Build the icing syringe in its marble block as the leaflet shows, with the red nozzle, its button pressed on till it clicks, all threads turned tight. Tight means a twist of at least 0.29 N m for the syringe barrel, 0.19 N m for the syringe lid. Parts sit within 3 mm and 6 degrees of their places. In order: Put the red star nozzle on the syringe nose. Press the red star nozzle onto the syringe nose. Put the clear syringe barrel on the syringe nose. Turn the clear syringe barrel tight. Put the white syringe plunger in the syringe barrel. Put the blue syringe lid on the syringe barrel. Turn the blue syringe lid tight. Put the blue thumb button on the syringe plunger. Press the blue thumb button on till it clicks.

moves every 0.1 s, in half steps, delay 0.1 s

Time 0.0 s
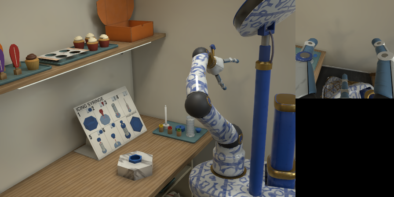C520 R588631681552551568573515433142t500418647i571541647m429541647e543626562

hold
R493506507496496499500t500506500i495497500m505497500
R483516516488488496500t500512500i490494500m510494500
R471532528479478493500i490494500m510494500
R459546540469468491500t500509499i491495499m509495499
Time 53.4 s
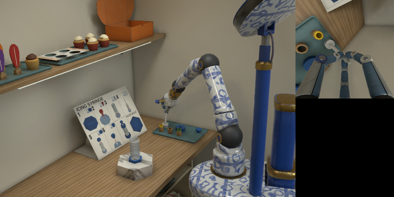C520 R518705754472574561519442579008t500488646i509504645m487507646e567613655

R499448494
R496436485498498500500i491497496e528480476
R487430468496492497500
R480428448497488495500
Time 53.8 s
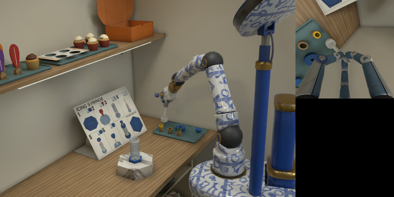C520 R517692750472575560517443580008t500488646i509505646m487507646e572609649

R473436429495484493500
R469444416495480493500
R468452410493478495500
R463458405493478495500
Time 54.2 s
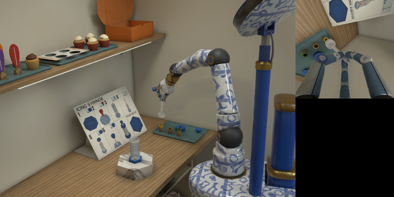C520 R511679733467578553503444583008t500488646i509505646m487507646e575603636

R460464398493476495500
R460468394493474495500
R461468392493474495500
R459470392495474495500
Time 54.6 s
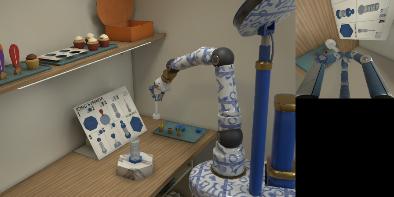C520 R503672711462581544486448584008t500488646i509505646m487507646e577600622

R459472392494474497500
R459470392494472497500
R459470390494472497500
R459470392494472499500i491498496m511493494e505502446
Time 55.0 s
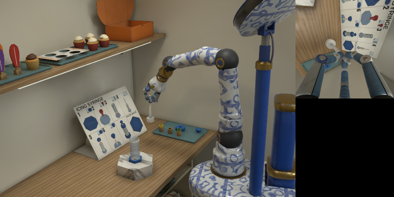C520 R494666687456583534469450581008t500488646i509505646m487507646e578599609

R459472392494472499500
R460474396496474499500
R462476399498474502500
R463480401498474502500
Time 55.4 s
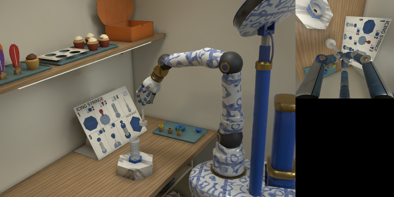C520 R485660664451584524454452574008t500488646i509505646m487507646e580600599

R464486407496476501500
R468494422497480504500
R480506448498486502500
R489512470498492502500t499505497i493499497m510495494
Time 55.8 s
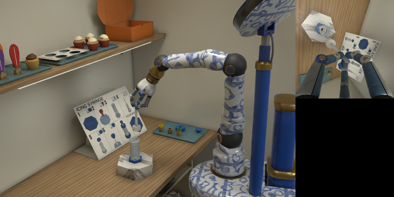C520 R479659647447584516444452568008t500488646i509505646m487507646e582600595

R494510487t499504498i495500498m508496496
R499506496t499504498m509496495
R500502498500498500500t499504498m510495495
Rt499504498
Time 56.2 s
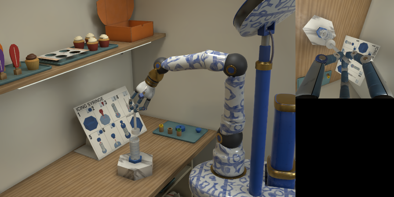C520 R479660646447583514443452567009t500488646i509506646m487507646e583600595

R500500500
hold
hold
R494500485
R489500468502500498500e497502483
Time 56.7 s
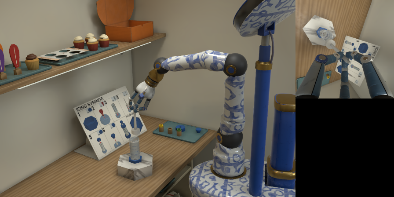C520 R478660644447583514443452567009t500488646i509506646m487507646e583600595

R488504464
R490508472502500498500
R494516485
R499520494
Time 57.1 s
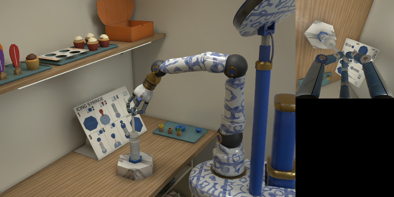C520 R476662638447584516442452566009t500488646i509506646m487507646e582600593

R502524498
R502524500
R500528500
R500534500
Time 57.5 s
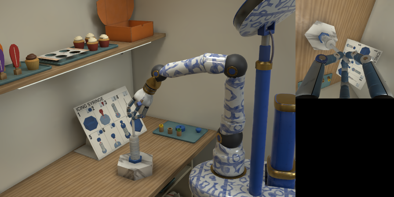C520 R476668638447584515442452566009t500488646i509506646m487507646e582600594

R500548502
R500558502
R500564500t499504498m511494494
R502562500t499505498i493499497m512493493
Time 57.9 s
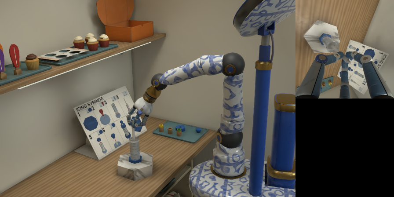C520 R476680638448584515442452566009t500488646i509506646m487507646e580599598

R502552500t499506497i492498496m513492492
R502540500t499506497
R502528500t499506497m512493493
R500520498t499503499i495500499m508495496
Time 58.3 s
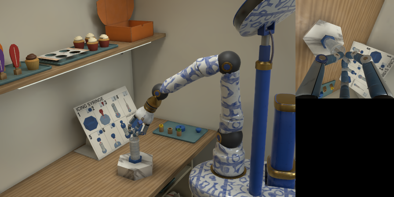C520 R476690638447584515442452566008t500488646i509506646m488507646e577599604

R500512500t499503499
Rt499503498m509495495
R500498500t499504498m510494494
hold
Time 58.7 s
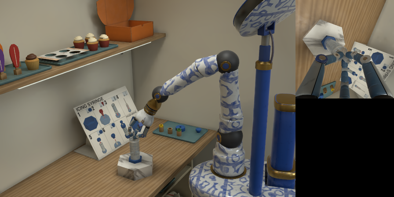C520 R476691638447584515442452566009t500488646i509506647m488507646e577599605

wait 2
Rt499503499i496499498m508496496
Rt500501500i499500500m503499499
R500500500500498498500t500499500i501500500m499500500
Rt500499500i501501500m499501500
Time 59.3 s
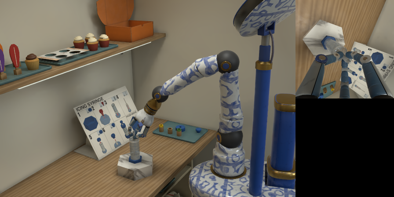C520 R476691638448584515442452566011t500487646i510506647m487507646e577599605

R500498502500500500500t500498500i502501500m499501500
R502496500500502500500t500497500i502502500m498501500
R500496500t500494500i506504500m495503500
R500496500t500493500i508505500m494503500
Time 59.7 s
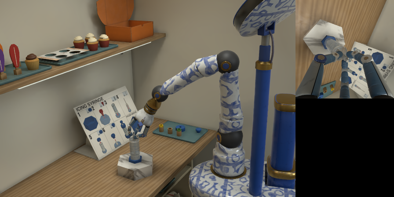C520 R476690638448584515442452566017t500484646i512508647m484509646e577599605

Rm496502500
hold
hold
Rt500499500
R502496500t500497500i503501499m498502500
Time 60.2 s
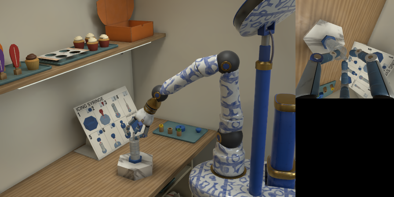C520 R476690638448584515442452566028t500478646i519512647m481511646e577599604

R506484503t500491500i507504499m493505500
R513472508502496498500t500486501i512506500m488507501
R526472528507486493500t500483500i515508500m485509500
R540480555510476487500t500487500i513507500m487507500
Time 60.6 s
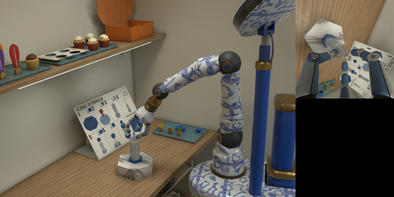C520 R478686640449584515440452564047t500468647i527516646m473516647e580599601

R549494575513470484500i508505500
R551506583515466482500m496502500
R553516589515462480500
R554522596516460478500t500499500
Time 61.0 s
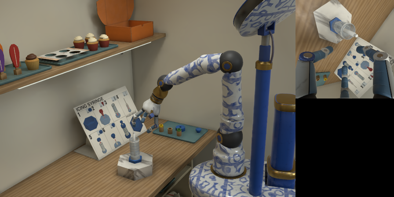C520 R489686656455589513422454542069t500458647i537521646m463521646e579599607

R553526598516458478500
R555528598513458480500
R555530598511458480500
R555532598511456480500
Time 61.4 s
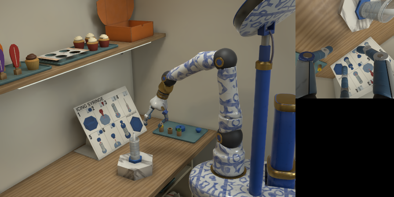C520 R501692677465593510407464511070t500457647i537522647m463521647e576600621

R553532598511456482500e495516580
R553532600511456482500
R553530600509456481500
R554530596507454481500
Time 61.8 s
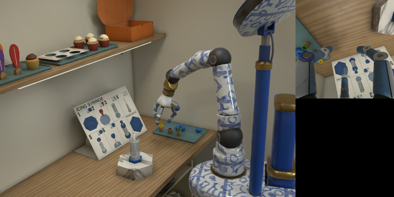C520 R512699698476597507405478477070t500457647i537522647m463521647e574604638

R555530598507454483500
R553532598505456485500
R550532593503458484500
R548534593503456484500
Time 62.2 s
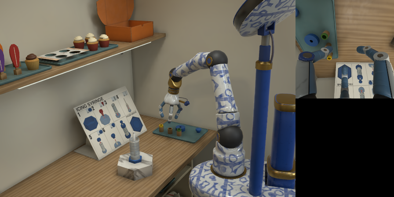C520 R524705719486599503417490446070t500457647i537522647m463521647e575613656

R546534590502458486500
R543534586502460486500
R539536575502466488500
R533536562502470490500
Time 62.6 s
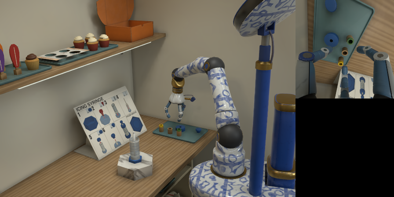C520 R535713738496600500437498423070t500457647i537522647m463521647e574626671

R520532540501480494500
R509524520501490496500
R501514508
R499506504
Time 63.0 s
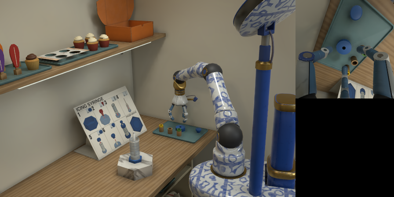C520 R539720745500600499447499415070t500457647i537522647m463521647e574632676

R500502502502500500500
hold
hold
hold
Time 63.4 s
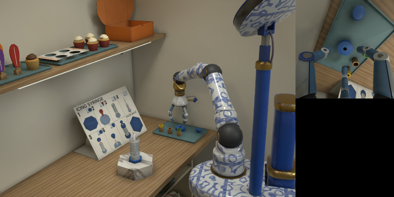C520 R539720746500600500447500415070t500457647i537522647m463521647e574632676

R500500500
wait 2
R498512500
R496526499
R496540499
R498546498
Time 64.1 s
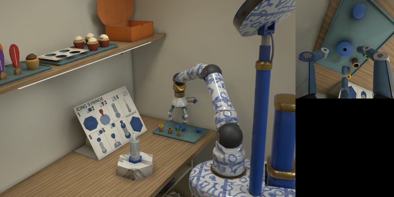C520 R539724746500600500447500415070t500457647i537522647m463521647e573633678

R500542498
R500530500
R500522500
R500518500
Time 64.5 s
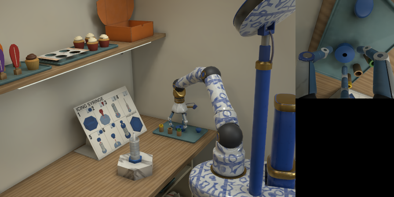C520 R539732746500600500447500415070t500457647i537522647m463521647e573636680

R500510500
R500504500
hold
hold
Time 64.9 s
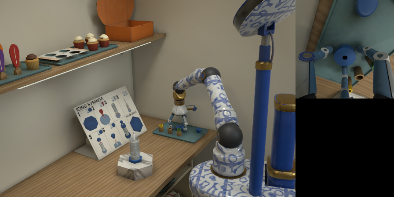C520 R539734746500600500447500415070t500457647i537522647m463521647e573637680

Rt500503500i498498500m502499500
Rt500505500i496497500m504498500
hold
Rt500505500i496498500m504498500
Rt500505500i496498500m504498500
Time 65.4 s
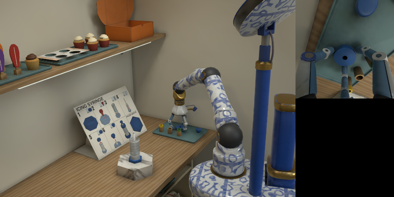C520 R539734746500600500447500415061t500462647i533519647m466519647e573637680

Rt500505500i496498500m504497500
Rt500505500i496498500m504497500
Rt500500499i501500500m504497500
Rt500501500i499499500m501500500
Rt500510497i488492496m511494496
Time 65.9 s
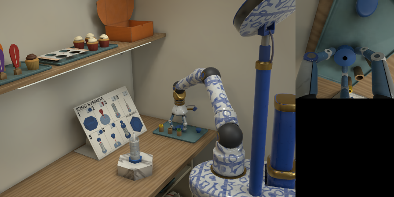C520 R539734746500600500447500415055t500465647i532519647m470517647e573637680

Rt500520494i476486490m522488491
Rt500526490i468482484m530483485
R500498500i470482485m529483485
R500484500
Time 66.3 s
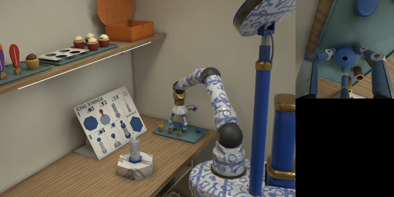C520 R539734746500600500447500415050t500468646i530518646m472516646e573637680

R500466498
R497446493500498500500
R492434487500494500500
R483428469500486500500e509460471
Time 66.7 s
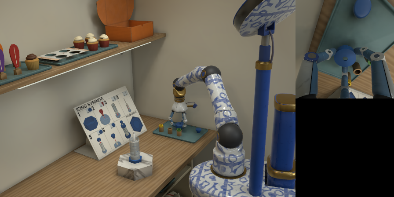C520 R538726745500600500448500415050t500468646i530517646m472516646e573632676

R472426447498478500500
R462432431498472500500
R458440422498468500500
R455450416498464500500
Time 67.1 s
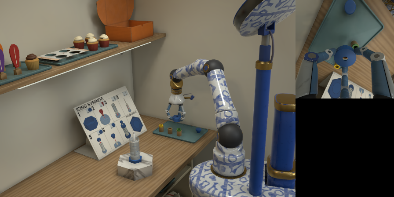C520 R532711733500600501463501407050t500468646i530517646m472516646e574621666

R450454407498462500500
R447458402498460500500
R445460398498458500500
R445466398498458500500
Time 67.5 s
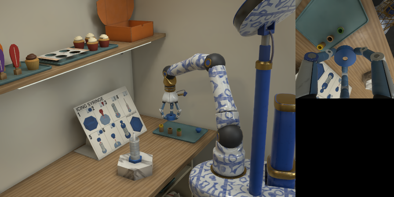C520 R521701713500600501491501400050t500468646i530517646m472516646e573611654

R443466398498458500500
R443466398498458500500
R443466398498456500500
R445466398498456500500
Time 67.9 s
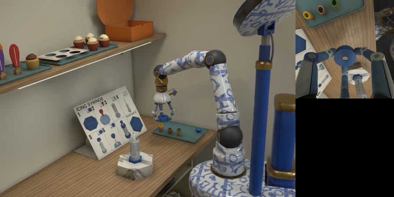C520 R509693691500600501523501403050t500468646i530517646m472516646e572606642

R445466398498458500500
R444464396498458502500
R443466398498458500500
R445468400498458500500e487500490
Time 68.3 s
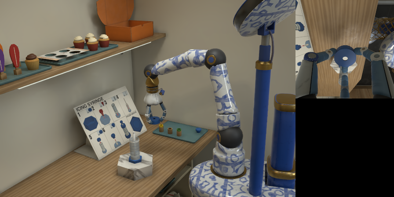C520 R497686668500600501552501415050t500468646i530517646m472516646e569603634

R445470402498458500500i470483485m529484485
R448472405498460500500
R448476405498460500500
R453482413498464500500
